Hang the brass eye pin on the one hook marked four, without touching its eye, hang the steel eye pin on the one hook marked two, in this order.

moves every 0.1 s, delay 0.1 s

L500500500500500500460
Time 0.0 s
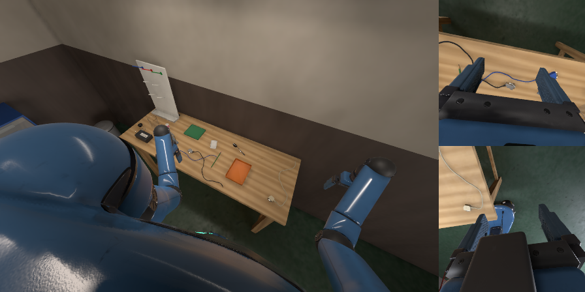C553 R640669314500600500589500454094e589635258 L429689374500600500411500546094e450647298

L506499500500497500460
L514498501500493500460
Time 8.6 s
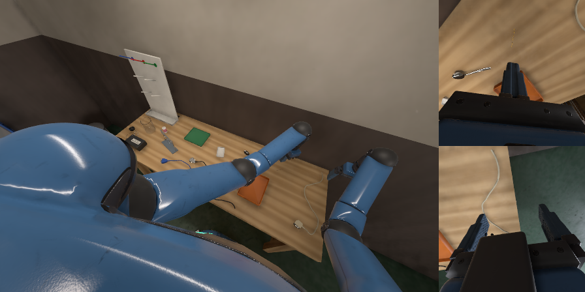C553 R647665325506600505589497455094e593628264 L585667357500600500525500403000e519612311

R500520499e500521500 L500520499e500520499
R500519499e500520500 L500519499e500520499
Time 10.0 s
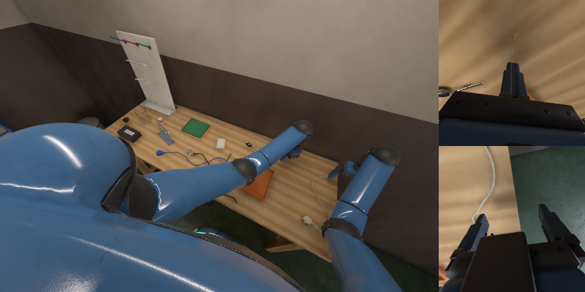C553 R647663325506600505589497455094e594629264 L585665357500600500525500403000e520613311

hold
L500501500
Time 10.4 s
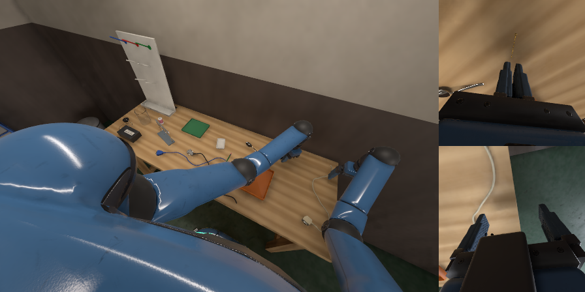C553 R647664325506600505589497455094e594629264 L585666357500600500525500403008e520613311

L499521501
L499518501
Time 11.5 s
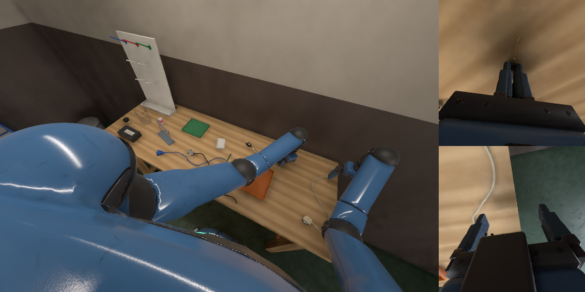C553 R647664325506600505589497455094e594629264 L585675357500600500525500403008e520613311

hold
hold
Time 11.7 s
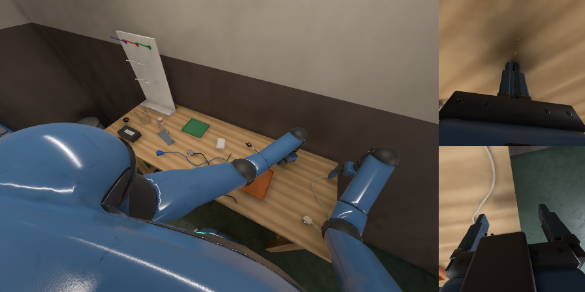C553 R647663325506600505589497455094e594629264 L585675357500600500525500403001e519614311

hold
L499499500
L499496500
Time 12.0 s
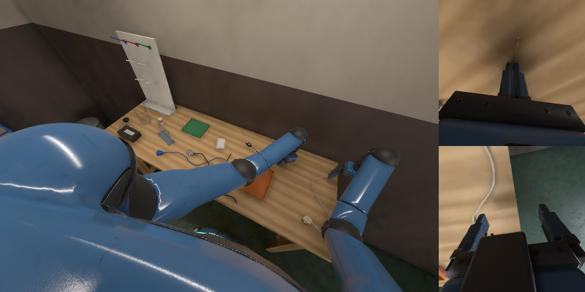C553 R647663325506600505589497455094e594629264 L585675357500600500525500403001e519614311

L500491500
L500487500
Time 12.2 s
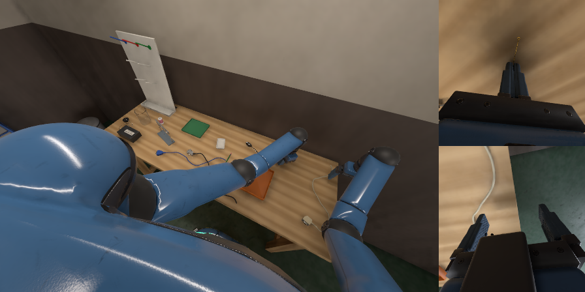C553 R647664325506600505589497455094e594629264 L584675357500600500525500403001e519614310

L500485500
L500486500
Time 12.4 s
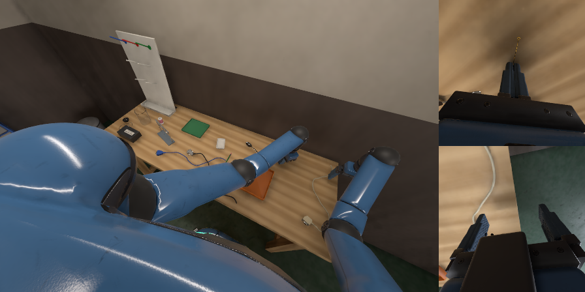C553 R647664325506600505589497455094e594629264 L585672357500600501525500403000e519614310

L500491500
hold
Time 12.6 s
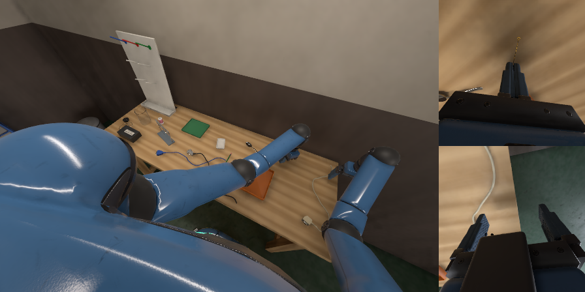C553 R647664325506600505589497455094e594629264 L585669357500600501525501403000e519614311

hold
L494501503499499500500
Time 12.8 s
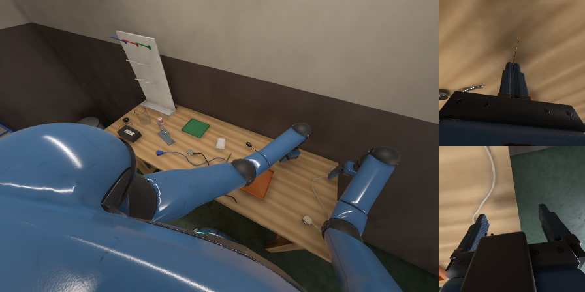C553 R647664325506600505589497455094e594629264 L585668357500600501525501403000e519614311

L486501508498498499500
L474501514497497497500
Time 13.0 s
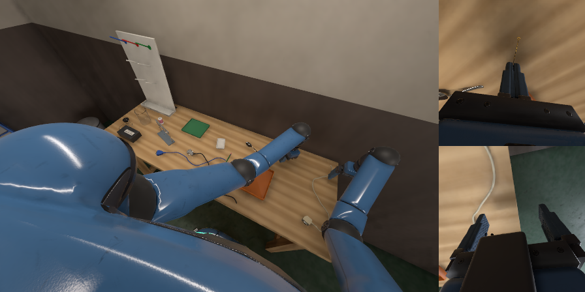C553 R647664325506600505589497455094e593629264 L584668358500600500526500403000e519614311

L464501519496497495500
L456501522495495493500
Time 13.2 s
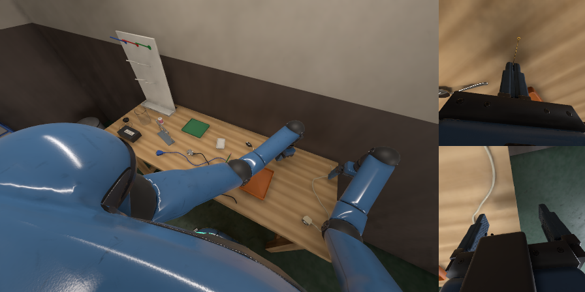C553 R647664325505600505589497455094e593629264 L578669361502600498528497404000e514618312

L451500522495494492500
L448500520495494492500
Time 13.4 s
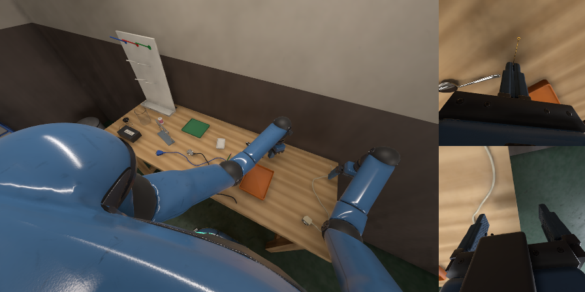C553 R647664325506600505589497455094e594629264 L569669365508600494531492405000e507623314

L447499518495494491500
L447497515497494490500
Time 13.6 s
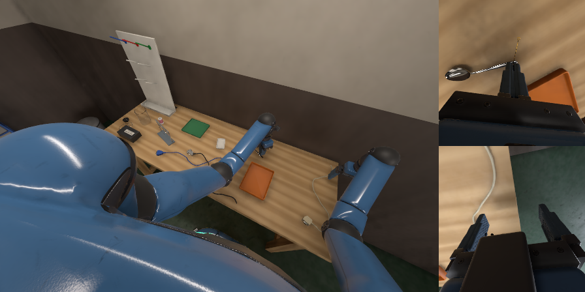C553 R647664325506600505589497455094e594629264 L557669370515599491535487407000e498628315

L447496512498494490500
L446495509498494489500
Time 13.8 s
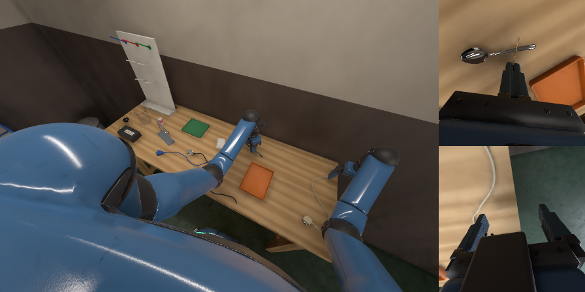C553 R647664325505600505589497455094e594629264 L545668373523597490538482409000e489633315

L445494507500493488500
L445493504501493489500
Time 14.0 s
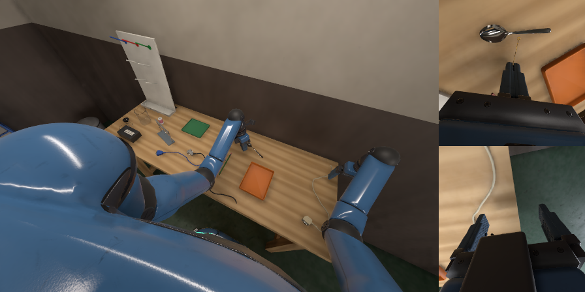C553 R647664325506600505589497455094e594629264 L533667375532594490540477411000e481637313

L445493502502493489500
L445492500504493489500
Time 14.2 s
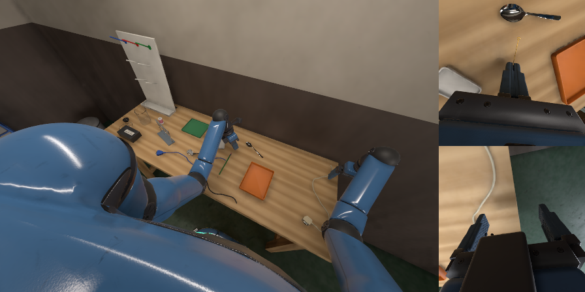C553 R647664325506600505589497455094e594629264 L521665376541591493543474413000e473641310

L445492499505493489500
L445492498506493490500
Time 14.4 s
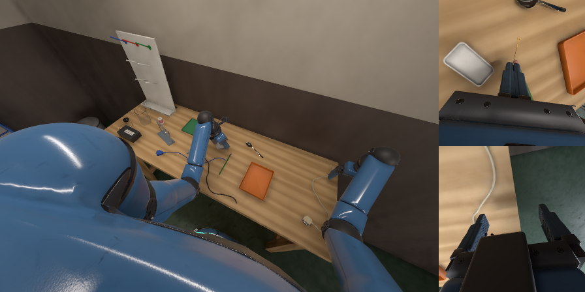C553 R647664325506600505589497455094e594629264 L508664376549587499545473415000e466644305

L445492498507493490500
L444493498507493491500
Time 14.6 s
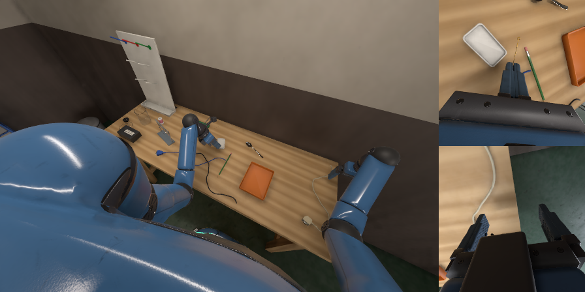C553 R647664325506600505589497455094e594629264 L496662376556583506548473416000e460646300

L444493498508493492500
L444493498509493493500
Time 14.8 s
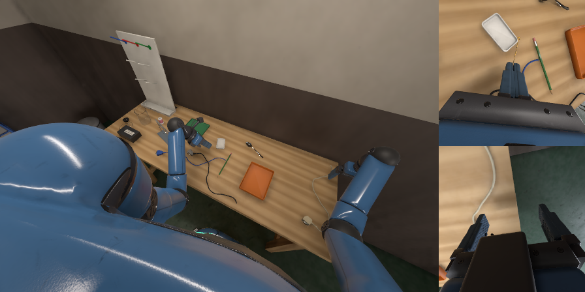C553 R647664325506600505589497455094e594629264 L483660375561578514551474418000e455648295

L443494499509493493500
L443495501510493494500
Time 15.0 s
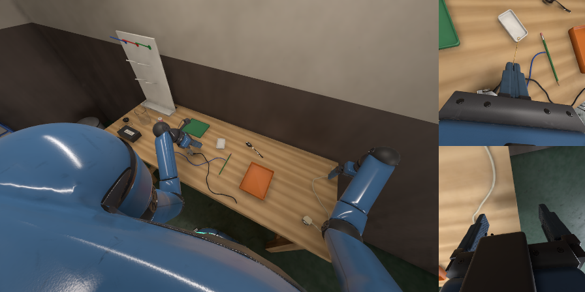C553 R647664325506600505589497455094e594629264 L470658375565573523554477419000e452649292

L442496502511493495500
L442497503510493496500
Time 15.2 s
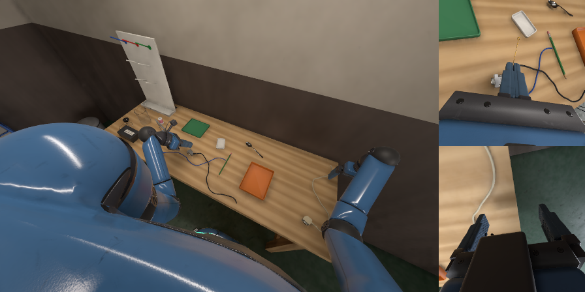C553 R647664325506600505589497455094e594629264 L458657375567567532557481420000e449649289

L442497504510493497500
L441498506511493498500
